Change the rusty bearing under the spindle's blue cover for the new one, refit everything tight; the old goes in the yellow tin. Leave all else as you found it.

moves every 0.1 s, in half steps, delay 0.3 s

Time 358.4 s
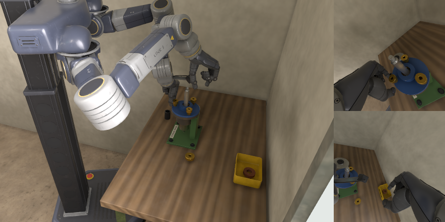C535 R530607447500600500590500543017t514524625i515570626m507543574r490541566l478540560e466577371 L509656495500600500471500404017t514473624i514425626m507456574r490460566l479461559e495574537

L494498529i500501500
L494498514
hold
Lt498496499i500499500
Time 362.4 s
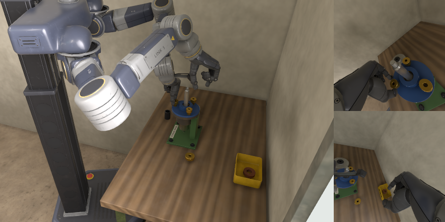C535 R530607447500600500591500543017t514524625i515570626m507543574r490541566l478540560e466577371 L509657499500600500471500404016t516476625i515433625m507456574r490460566l479461559e495573542

L538500513i502510499e499494511
L512500532i501510499
L485498538i500503500
L464498526i500499500
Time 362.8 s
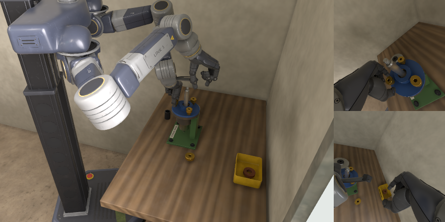C535 R530607447500600500590500543017t514524625i515570626m507543574r490541566l478540560e466577371 L513657494500600500471500404017t515473624i514426626m507456574r490460566l479461559e495576537

L454498506
L465500482t494495499
L489500464t496495499e501506462
L519500469t499499499e500506466
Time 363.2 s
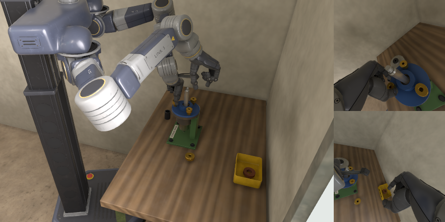C535 R530607447500600500591500543017t514524625i515570626m507543574r490541566l478540560e466577371 L512657499500600499471499404018t520478625i515434625m507456574r490460566l479461559e495573543

L539500484e500504485
L539500504t501501500i501509499
L525500526i501511499
L496498539i500505500
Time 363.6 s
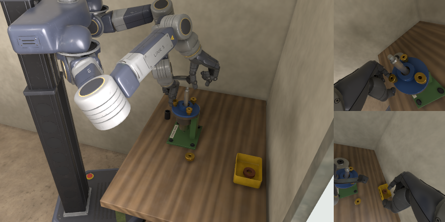C535 R530607447500600500590500543017t514524625i515570626m507543574r490541566l478540560e466577371 L509657495500600500471500404017t514473624i514425626m507456574r490460566l479461559e495575537

L469498535i500501500
L457498511i500498500
L457500490t494496499e500498485
L486500488t491493499
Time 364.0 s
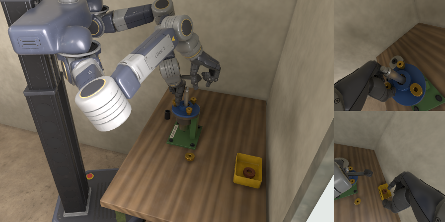C535 R531607447500600500590500543017t514524625i515570626m507543574r490541566l478540560e466577371 L514657498500600500471500404014t515474624i515435625m507456574r490460566l479461559e495574541

L520498491500498500500t498498500
L520500496500484500500
L506500500500474500500t501501500
L498500501500480500500
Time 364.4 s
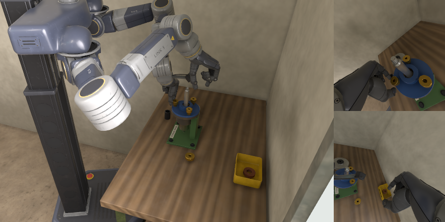C535 R530607447500600500590500543017t514524625i515570626m507543574r490541566l478540560e466577371 L509657498500600500471500404014t515474624i515433625m506456574r490460566l479461559e495573541

L498498501
hold
hold
hold
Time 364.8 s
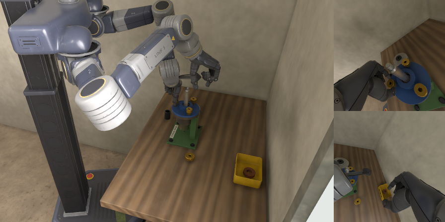C535 R530607447500600500590500543017t514524625i515570626m507543574r490541566l478540560e466577371 L512657497500600500484500401014t514474624i515433625m506456574r490460566l479461559e496576539

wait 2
L497500503
hold
L499498503
L499498503
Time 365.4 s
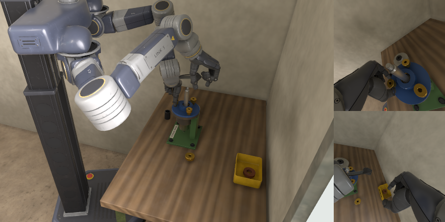C535 R530607447500600500590500543017t514524625i515570626m507543574r490541566l478540560e466577371 L512657497500600500485500401014t515474624i515433625m506456574r490460566l479461559e496576539

hold
Lt500495500i500504500
hold
Lt501500500i500504500
Lt501498500i500501500
L499500503500502500500t501487496i501512496m500500499r500500499l500499499
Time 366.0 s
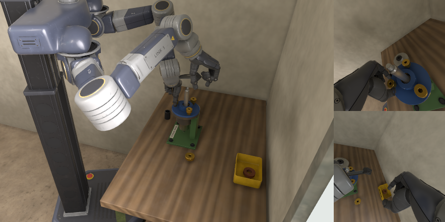C535 R530607447500600500590500543017t514524625i515570626m507543574r490541566l478540560e466577371 L512657497500600500485500401014t515474624i515433625m506456574r490460566l479461559e496576539

Lt502475492i503522492m500500497r500500497l500499498
Lt503468487i505529487l501500497
L497498503500502500500t503469488m500500497r500500497l501499497
L497498503500504500500t503472490i505525490m500500497r500500497
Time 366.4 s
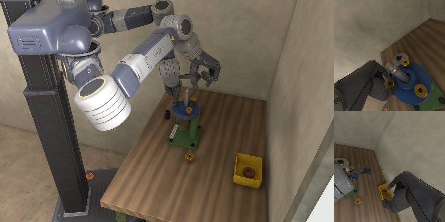C535 R530607447500600500590500543017t514524625i515570626m507543574r490541566l478540560e466577371 L512657497500600500484500401010t515472624i515437625m507456573r490460565l479461559e496576539

L499498503499504498500t502477492i502521492m500500497l500500498
L497498503500518500500t503474490i503523490m500500497r500500497l500500498
L494498502500542500500t503471489i505526489m500500497l500500498e497480509
L497498503500558500500t502473490i504523490m500500497r500499497l500499498
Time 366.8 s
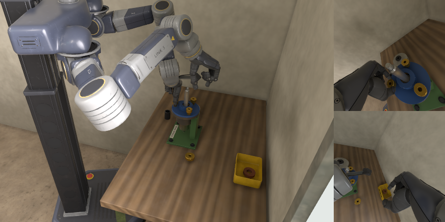C535 R530607447500600500590500543017t514524625i515570626m507543574r490541566l478540560e466577371 L512657497500600500482500402009t515471624i515438625m507456569r490460561l479460555e496576539

L497498503500562500500t501471489i505526489m500500497r500499497l500499498
L497498503500548500500t501469488i505527488m500500497e495482518
L499498503500524500500m500499498r500499498l500499499
L499498503m500499498l500499499
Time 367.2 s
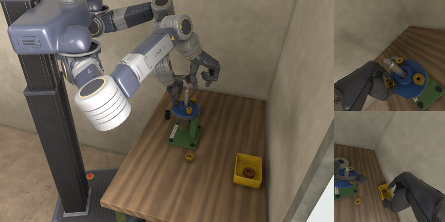C535 R530607447500600500590500543017t514524625i515570626m507543574r490541566l478540560e466577371 L512657497500600500451500413009t517471624i515437625m507456566r490459558l479460553e495572542

Lr500499499
hold
L499498503500510500500
L499498503500528500500
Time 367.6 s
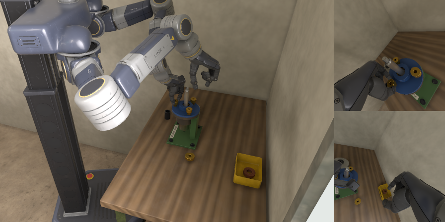C535 R530607447500600500590500543017t514524625i515570626m507543574r490541566l478540560e466577371 L512657497499600500437499422009t517471624i516437625m507455563r490458556l478458551e494570544

L497498503499540498500e494484521
L497498503499544498500
L499498503500534500500
L499498503500518500500
